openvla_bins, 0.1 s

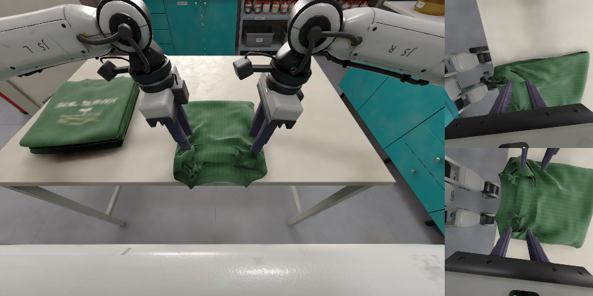R 86 -20 428, -14 58 81, -3 -82 58, 40. L -96 -25 430, 13 57 81, -3 -81 58, 39. Base. Head 0 55. Camera 1224, 0 -57 -82

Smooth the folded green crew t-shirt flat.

128 126 130 128 128 128 80 128 125 129 128 128 128 77 128 128 128 128 128
